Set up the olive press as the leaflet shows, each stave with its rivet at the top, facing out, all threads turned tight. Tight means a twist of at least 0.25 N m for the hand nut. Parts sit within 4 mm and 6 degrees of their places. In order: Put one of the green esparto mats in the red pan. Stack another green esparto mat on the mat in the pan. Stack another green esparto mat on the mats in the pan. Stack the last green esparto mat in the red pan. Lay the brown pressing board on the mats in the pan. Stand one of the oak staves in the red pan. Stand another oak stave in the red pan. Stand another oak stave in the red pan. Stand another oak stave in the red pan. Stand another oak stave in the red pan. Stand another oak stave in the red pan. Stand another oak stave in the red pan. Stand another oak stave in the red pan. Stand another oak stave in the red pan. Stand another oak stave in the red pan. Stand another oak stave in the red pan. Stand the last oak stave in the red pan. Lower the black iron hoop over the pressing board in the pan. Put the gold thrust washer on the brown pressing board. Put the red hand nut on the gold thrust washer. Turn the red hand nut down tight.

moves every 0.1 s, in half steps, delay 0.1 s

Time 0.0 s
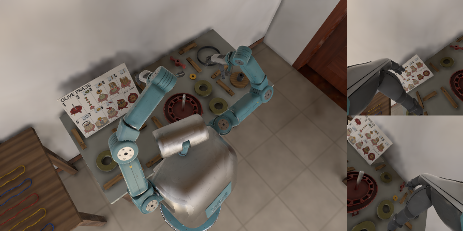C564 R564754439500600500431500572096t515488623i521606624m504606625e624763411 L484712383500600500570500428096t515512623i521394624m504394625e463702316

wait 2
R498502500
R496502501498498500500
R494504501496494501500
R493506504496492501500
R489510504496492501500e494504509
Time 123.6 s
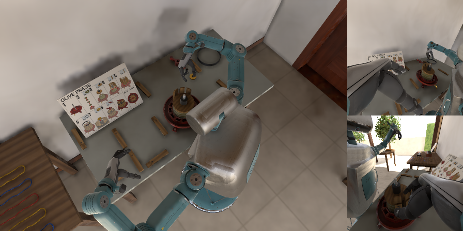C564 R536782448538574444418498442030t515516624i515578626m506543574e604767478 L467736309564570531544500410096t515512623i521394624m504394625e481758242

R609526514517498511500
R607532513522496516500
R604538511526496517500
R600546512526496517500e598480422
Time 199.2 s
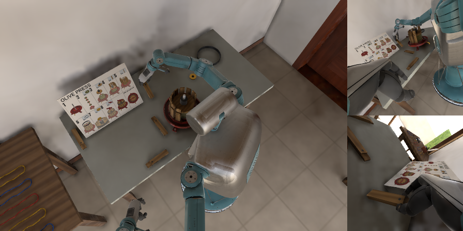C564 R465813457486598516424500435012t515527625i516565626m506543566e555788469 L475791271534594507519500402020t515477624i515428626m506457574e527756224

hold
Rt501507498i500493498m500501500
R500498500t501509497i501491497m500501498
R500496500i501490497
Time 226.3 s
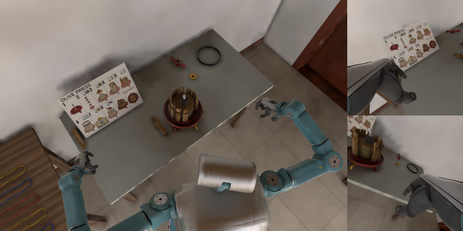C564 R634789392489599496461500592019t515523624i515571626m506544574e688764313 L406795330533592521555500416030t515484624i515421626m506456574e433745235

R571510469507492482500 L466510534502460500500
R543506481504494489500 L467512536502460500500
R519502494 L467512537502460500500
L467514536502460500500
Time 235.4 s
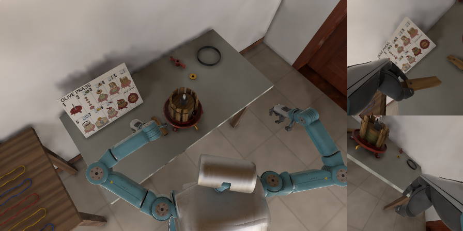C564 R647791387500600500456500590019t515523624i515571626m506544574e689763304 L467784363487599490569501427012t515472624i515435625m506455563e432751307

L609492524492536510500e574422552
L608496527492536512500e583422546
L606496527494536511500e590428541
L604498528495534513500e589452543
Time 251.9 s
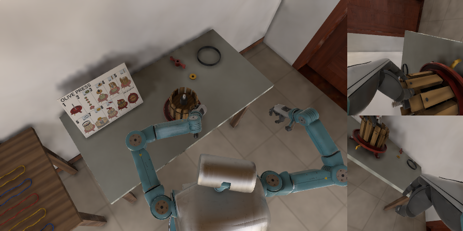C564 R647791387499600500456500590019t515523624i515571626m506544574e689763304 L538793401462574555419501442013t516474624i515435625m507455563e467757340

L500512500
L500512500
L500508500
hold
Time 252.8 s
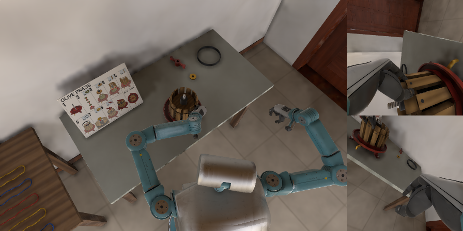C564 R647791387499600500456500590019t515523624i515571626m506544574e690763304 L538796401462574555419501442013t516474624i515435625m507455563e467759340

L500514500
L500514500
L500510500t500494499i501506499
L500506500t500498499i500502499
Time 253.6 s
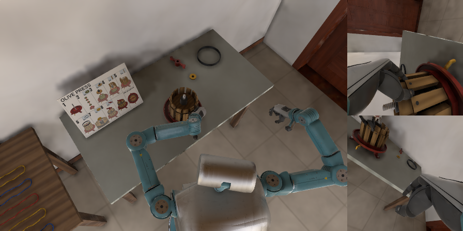C564 R647791387499600500456500590019t515523624i515571626m506544574e690763304 L538800401462574555419501442016t514475624i515433625m507455563e467762341

Lt501503500i500498500
hold
hold
hold
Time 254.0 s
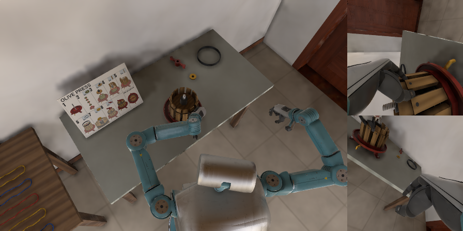C564 R647791387499600500456500590019t515523624i515571626m506544574e690763304 L538800401462574555419501442020t515478624i515431625m507455563e467762341

Rt501501500i500498500 L505494493
Rt501506499i501494499m500500499 L513486483
Rt500502500i500497500m499500500 L521472473t500499500
Rt500504499i500496499 L524458468i500498500m500501505
Rt500508498i500492498m500500498 L522438469m500500506e518456500
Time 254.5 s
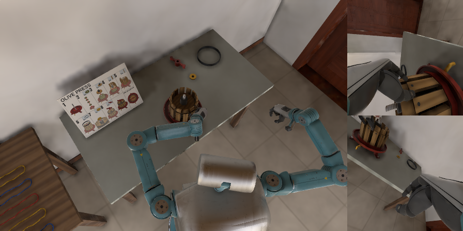C564 R647791387500600500456500590014t515526624i516567625m506544574e690763304 L541795397462574555419501442019t515478624i515431625m507455563e469758341

Rt499500500i500499500m501500500 L517422476t500497500i500502500m500501510e516446497
Rt500502500i500497500m500500499 L509426486t500496500i500504500
Rt500496501i499505501m500500502 L503444495t500491498i501509498m500500502
L500468500t500498500i500502500m500500502
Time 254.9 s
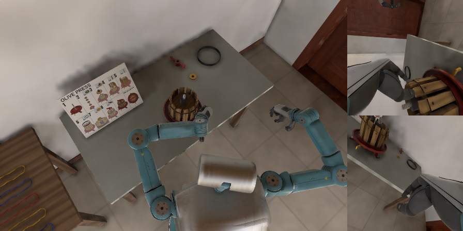C564 R647791387499600500456500590010t515529623i516563625m506544573e690763304 L544782393462574555419501442016t515475624i515432625m507457573e471751341

Rm500500501 Lt500501500i500498500
Lt500503501
hold
hold
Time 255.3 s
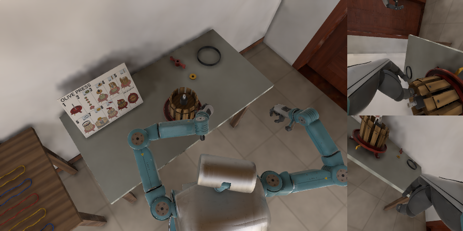C564 R647791387500600500456500590014t515527624i515567625m506544574e689763304 L544778393462574555419501442013t515473624i515433625m507457574e471749340

B501498501
B504494503
B508488506
B512482510
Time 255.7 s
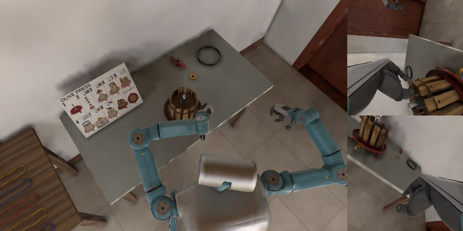C564 R648790390500600500455500589014t515527624i515567625m506544574e691763307 L544778395461574554419501441014t515474624i515432625m507457575e473749342

B517476513
B521471516
B524465518
B527460521
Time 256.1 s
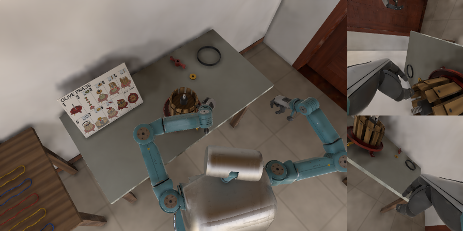C564 R651791402500600500451500587014t515527624i515567625m506544574e697763319 L547778403459574553422501438014t515474624i515432625m507457575e477749346

B530456523
B533453525
B535450527
B537447529
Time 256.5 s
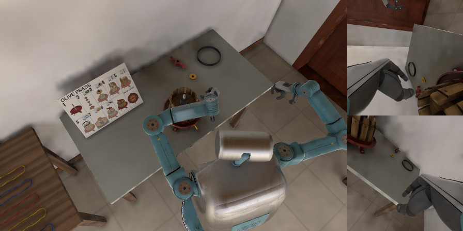C564 R658791430500600500444500583014t515527624i515567625m506544574e710763353 L554778422455574549427501432014t515474624i515432625m507457575e489749360

B539445530
B541443531
B541443531
B541443531
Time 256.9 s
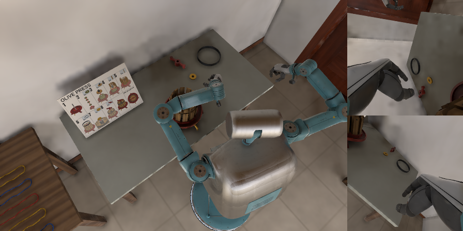C564 R661791457500600500437500578014t515527624i515567625m506544574e719763380 L558778440451574545433501426014t515474624i515432625m507457575e497749371

B540443531
B539444530
B538446529
B536448528
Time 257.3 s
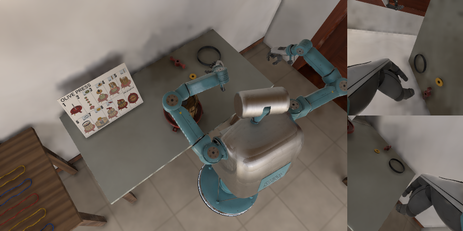C564 R662791491499600500430500571014t515527624i515567625m506544574e728763426 L562778464446574540441501419014t515474624i515432625m507457575e509749391

L498500500 B534451526
B532455524
B529459522
B525463520
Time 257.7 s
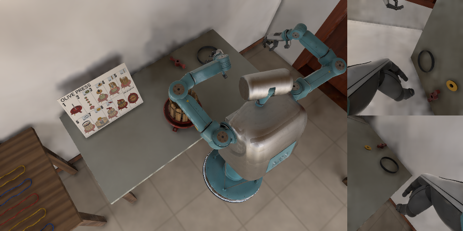C564 R661791514500600500425500566014t515527624i515567625m506544574e731763450 L562778480444574536447501415014t515474624i515432625m507457575e515749402

B522468517
B518474514
B514480511
B510485508
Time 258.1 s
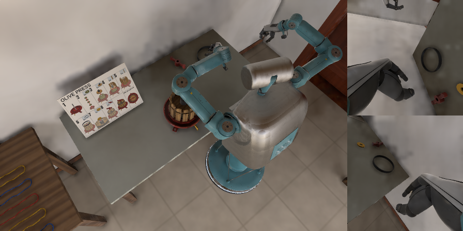C564 R658791531500600500422500562014t515527624i515567625m506544574e732763474 L562778492442574533451501413014t515474624i515432625m507457575e519749414

B506491505
hold
hold
hold
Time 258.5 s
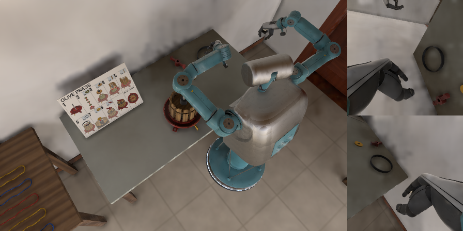C564 R658791534500600500421500561014t515527624i515567625m506544574e732763478 L562778494442574532452501412014t515474624i515432625m507457575e520749415

hold
hold
hold
hold
Le501480494
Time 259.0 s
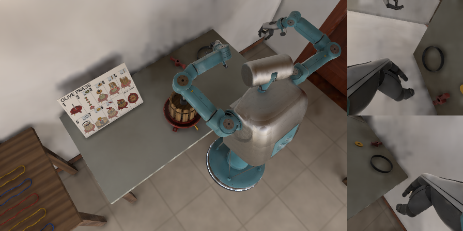C564 R658791534500600500421500561014t515527624i515567625m506544574e732763477 L562778494442574532452501412014t515474624i515432625m507457575e520749415

Le505454487
Le513436483
Le518428478
Le522428477
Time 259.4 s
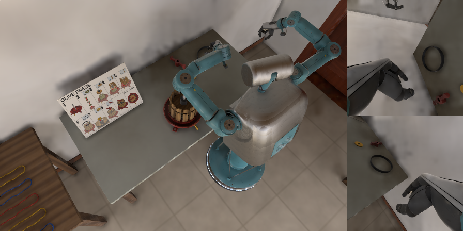C564 R658791534499600500421500561014t515527624i515567625m506544574e732763477 L562778494441574532452501412014t515474624i515432625m507457575e521741413

Le528432480
Le531438481
hold
hold
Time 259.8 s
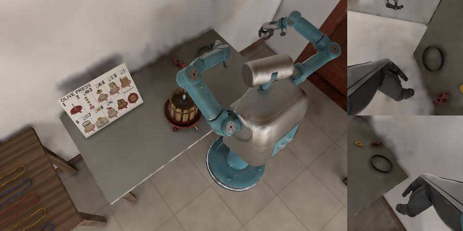C564 R658791534499600500421500561014t515527624i515567625m506544574e732762477 L562778494441574532452501412014t515474624i515432625m507457575e527726408

hold
hold
R498500500500498500500 L500500502
R486500503502492500500 L502510518497502496500
R469502506504484497500 L502524538496504493500
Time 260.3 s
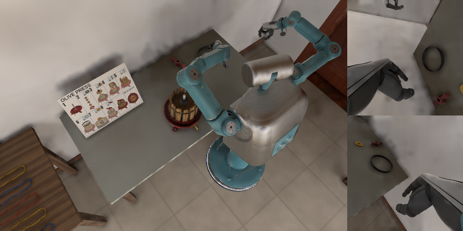C564 R658791534500600500421500561014t515527624i515567625m506544574e732762478 L562778494442574532452501412014t515474624i515432625m507457575e527725408

R451506512505474497500 L502548559493506487500e508538537
R438510515505466497500 L504570567490510484500e510554547
R432512516507462496500 L503586565488510482500e506564548
R429514515509462496500 L502594557488510482500e505572542
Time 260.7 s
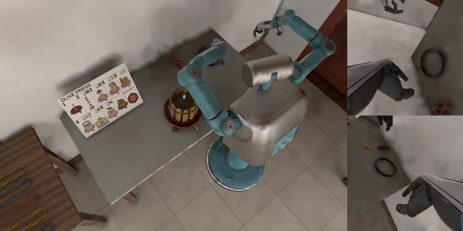C564 R647792536501600504410500543014t515527624i515567625m506544574e724765489 L563790506451582530448500415014t515474624i515432625m507457575e529736418

R431518514510462498500 L502596547490510484500e503572534
R433520514508462498500 L500600539490510484500e505578532
R435524513508462498500 L499606535488510482500e508582531
R433524514510462500500 L500602531489510484500
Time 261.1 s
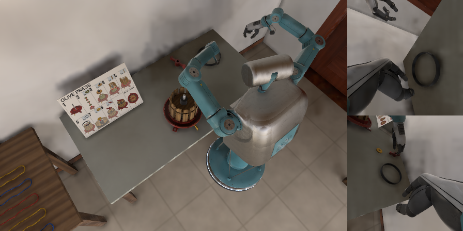C564 R632796540502599510401500516014t515527624i515567625m506544574e712767498 L564811516464590526442500419014t515474624i515432625m507457575e531752425

R435526513510462500500 L500584520491508488500
R438526515510462500500 L500560512494506491500
R438528515508462500500 L497532505497504495500
R439532513509462502500 L500512502
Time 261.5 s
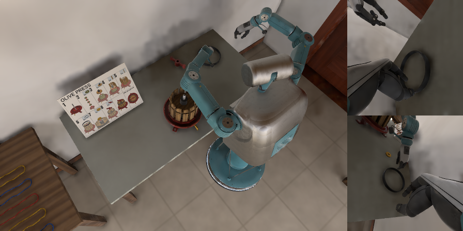C564 R619802543498598517401500488014t515527624i515567625m506544574e700771505 L564827519473594521438499422014t515474624i515432625m507457575e532764428

R441534512509462504500
R442536514509462504500
R444540514509462502500
R446542513509462504500
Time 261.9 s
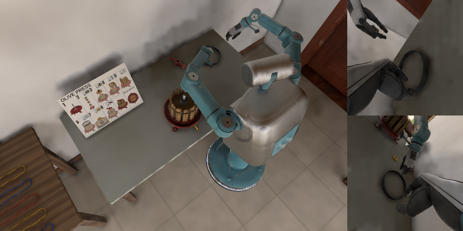C564 R607808545491597521407499464014t515527624i515567625m506544574e690774508 L564828520473594521437500422014t515474624i515432625m507457575e532764428

R448546513509462504500
R451548512509462504500e432514508
R453552512509460506500
R460550512507462507500
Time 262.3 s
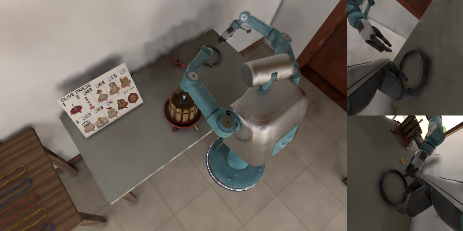C564 R596818548483596522421500439014t515527624i515567625m506544574e676779511 L564828520473594521437500422014t515474624i515432625m507457575e532764428

R469546508505470505500
R478534504505478503500
R488518502
hold
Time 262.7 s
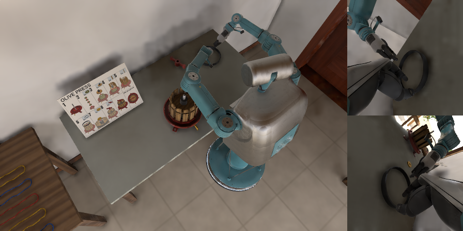C564 R589827550474594521436499423014t515527624i515567625m506544574e662782510 L564828520473594521437500422014t515474624i515432625m507457575e532764428

hold
hold
R500510500 L500510500
R500520500 L500520500
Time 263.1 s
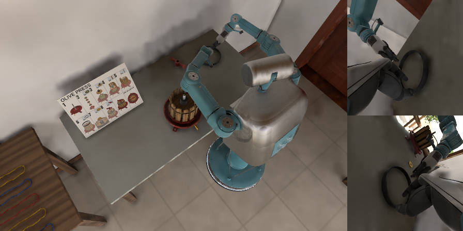C564 R588828550473594521437500422014t515527624i515567625m506544574e661782510 L564828520473594521437500422014t515474624i515432625m507457575e532764428

R500532502 L500532500
R500536502 L498536498500498500500
R500534500 L498534498
R500524498 L500524500e505508503
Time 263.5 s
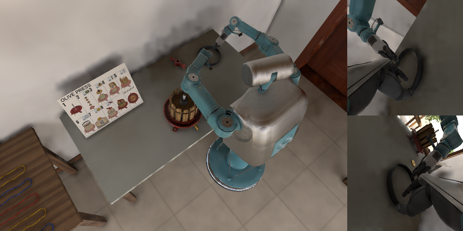C564 R588834550474594521437500422014t515527624i515567625m506544574e660784509 L564835519473594521438500422014t515474624i515432625m507457575e533768428

R500516500 L500516500e505504503
R500510500 L500510500e502504502
Le500504500
L500502502
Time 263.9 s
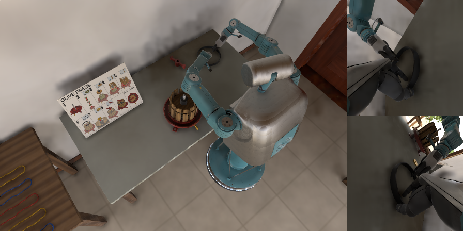C564 R588838550474594521437500422014t515527624i515567625m506544574e660786509 L564838520473594521438500422014t515474624i515432625m507457575e534770429

R497500495 L506500507
R492500489 L510500510
R489500488 L511500512e513516505
R489500488 L509500512e511518504
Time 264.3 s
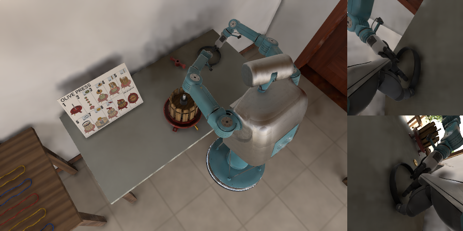C564 R587838548474594521437500422015t515525624i515567625m506544574e660787509 L565838521473594521438500422017t515476625i515432625m507457575e536771430

R492500491500498502500t500501500 L506500509e509512502
Rt500504500 Lt500495499
Rt500506500 L502498502t500492499
R498496498t500507499 L502496502t500491499e498506498
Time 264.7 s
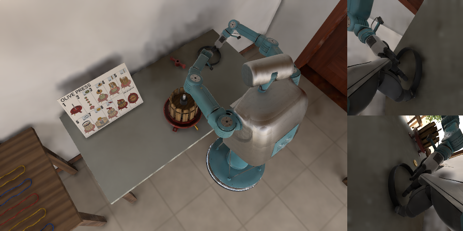C564 R586838548473594522438500422019t515521625i515567625m506544574e661787509 L566838522473594521438500421020t515479625i515432625m507457575e537773430

R498488498t500508499 L502488502t500490498e495506497
R497478496500500500500t500509499 L502476502t500490498e495500497
R497462496t500510498 L504460501t500490498e493494495
R497450496t500511498 L504450501t500489498e493492495
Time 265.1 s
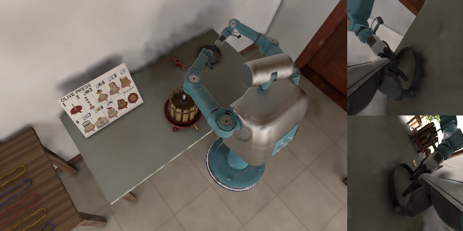C564 R586834548473594522437500422019t515521625i515567625m506544574e662785509 L566834522473594521438500421018t515477625i515432625m507457575e535773429

R497450496t500512498 L504450501
R497458495t500512498 L502456502t500488498
R495474495t500513497 L504472501
Rt500513497 Lt500487497
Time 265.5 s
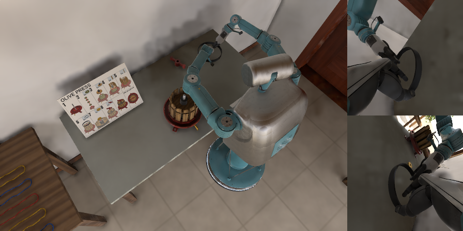C564 R587826548473594522437501422017t515523625i515567625m506544574e662782510 L565826522473594521438499421017t515477625i515432625m507457575e534771429

R495496495t500514497 Lt500487497
Lt500486497
hold
R491488488t501514496 L504486497t500486496
R487470476t501515496 L497468486t500485496
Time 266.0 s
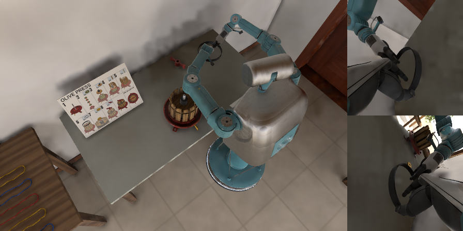C564 R587826548473594522437501422017t515524625i515567625m506544574e662782510 L565826522473594520438499421017t515476625i515432625m507457575e534771429

R479446459e515478505 L489444468
R471426441t501516496 L483424448t501484496
R464416426 L478414435
R463418418 L475416430t501484496e441446443
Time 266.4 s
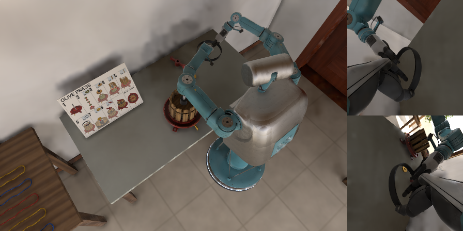C564 R583814540474594523437501422016t515524624i515567625m506544574e665778511 L561814513473594521438499421016t515476624i515432625m507457575e526765424

R462424414t501516496 L472422426
R459428410t500517496 L469426421t501483496
R456432405 L468430417
R455436403t501517496e474468501 L466434415t501483496
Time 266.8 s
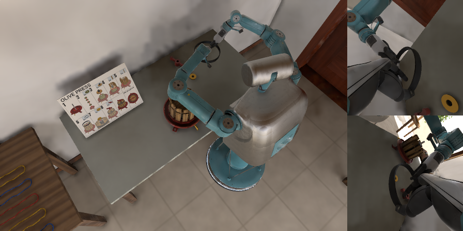C564 R576799523474594523437501422016t515525624i515567625m506544574e666773512 L554799497473594521438500421016t515475624i515432625m507457575e514755410

R455440401t501518496e471466500 L466440413t501482496
R455446399e463468498 L465444411
R452450398 L465448409
R452452396t501518495 L464452407500502500500t502482495e472482404
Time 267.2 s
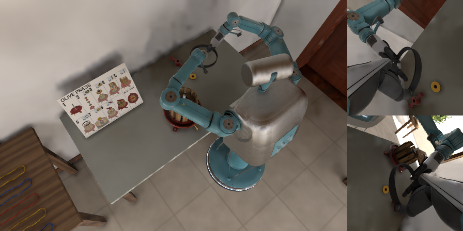C564 R567788504474594523437501422016t515525625i515567625m506544574e660767511 L546788478473594521438500421016t515475625i515432625m507457575e504750393

R453456393t501519495 L464456405t502481495
R453458391 L464458405
R451462392 L462462404
R451466392t501520495 L462466404t501480495
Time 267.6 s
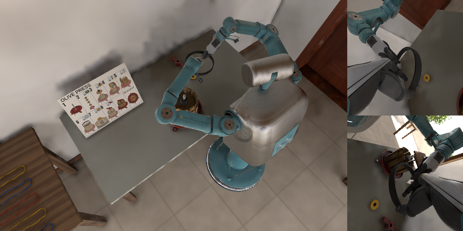C564 R557779482474594522437501422016t515525625i515567625m506544574e646759508 L536779455473594521438500422016t515475625i515432625m507457575e499750366

R453470389e435462471 L461468402
R453472389 L461472402
R450478388 L461478402t501480494
R448482388t501520494 L461482402t501480494
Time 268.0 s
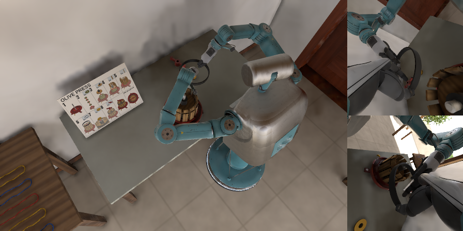C564 R549774463474594522437501422015t515525625i515567625m506544574e637754503 L528774436473594521438500422015t515475625i515432625m507457575e500753350

R450486388 L461486400500500500500
R452492387e433472442 L461492400t501479494
R455502391e441468441 L462504408
R457514403t501520494e456460444 L466516417
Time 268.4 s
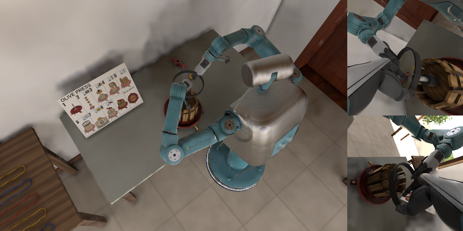C564 R539773439474594522437501422015t515525625i515567625m506544574e620746490 L518773412472594522438500421015t515475625i515432625m507457575e509762324

R467530427t501521494e475462458 L478530441
R483544457e494472479 L492546471
R492548481e500484492 L503550495t501478493
R496540491 L507542505
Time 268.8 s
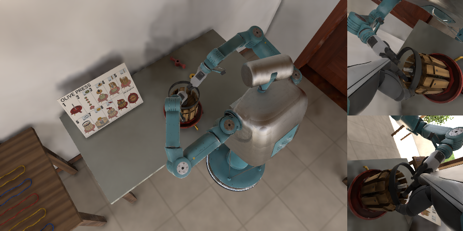C564 R535780430474594522437501422015t515525625i515567625m506544574e617741485 L514780404472594521438500421015t515475625i515432625m507457575e515766315

R496524491 L507526505
R496508491t501522493 L507512505
hold
hold
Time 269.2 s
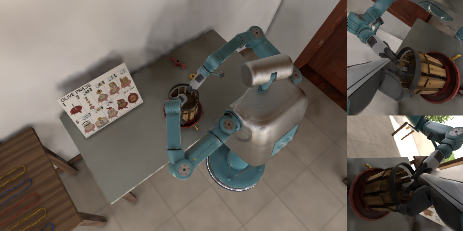C564 R535785431473594522437501422015t515525625i515567625m506544574e617741485 L514785404472594521438499421014t515474624i515432625m507457575e517768313

hold
R500500490500498502500 L509502504t501478493
R502502491502498500500 L511508504504502497500
R500506492 L509512506505502497500
R498508492500500500500 L509514504
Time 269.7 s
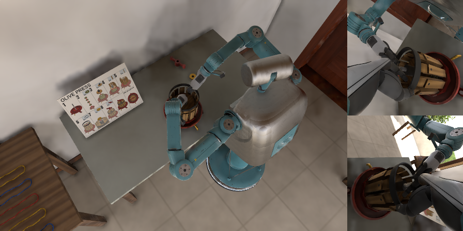C564 R536786431474594523438502422014t515526624i515567625m506544574e617741485 L514786404473594522438500422014t515474624i515432625m507457575e518768312

R498510492 L507514505
R498510492 L507512505
R498510492 L505510503
R498506492t501520494 L505508503
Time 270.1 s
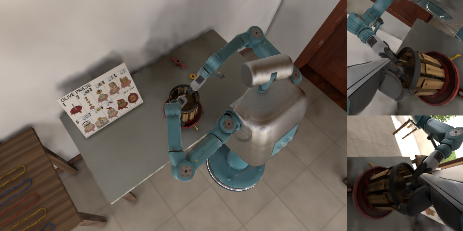C564 R536789431474594524437502422013t515527624i515567625m506544574e617743486 L514790404473594523438501422013t515473624i515432625m507457575e519769310

Lt502480494
R496498493
hold
Rt501519495 Lt501482495
Rt501518495
R496498493 L507500505
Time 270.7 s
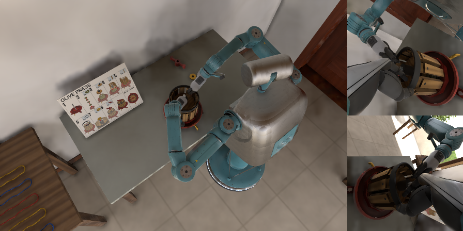C564 R536790431474594524437502422013t515528624i515567625m506544574e617743486 L514790404473594523438501422013t515472624i515432625m507457575e520769310

R496502493 L507504505t501482495
R496508493t501517495 L505510505t501483496
R496514493 L505516505
R494514493500498500500e498506498 L505518505e502508498
